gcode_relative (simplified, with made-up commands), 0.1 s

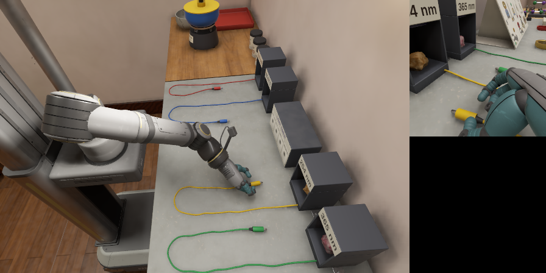R 532 -177 20, 70 7 -72, 10 -100 0, 17, tips 14 19 90, 14 60 92, 5 37 62. Base. Camera 409 -506 631, -1 65 -76, 100 -6 -6

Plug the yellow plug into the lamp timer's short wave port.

G91 G1 X1.3 Y0.3 Z-2.1 A0.0 B0.0 C0.0 S16.5
